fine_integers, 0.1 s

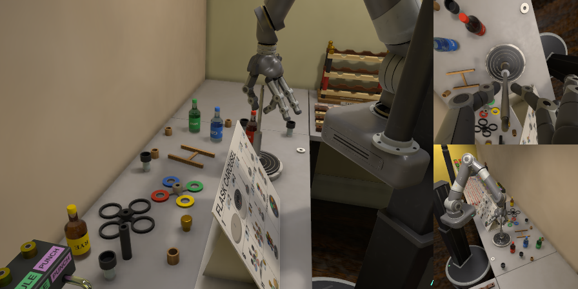R 429 181 246, 0 -1 -100, -89 -46 0, 20, tips 0 -23 176, 30 118 163, 0 20 178, -30 112 167. Base. Camera -480 758 660, 80 -37 -47, -40 -91 3
42945,18070,24591,26752,-16371,28,2030,0,-2323,17554,3034,11811,16269,0,2037,17757,-3034,11208,16663,0,0,0

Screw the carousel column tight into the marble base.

42931,18091,24703,29708,-10064,46,2180,0,-2377,17548,3034,12359,15846,0,2063,17753,-3034,12308,15763,8,0,0
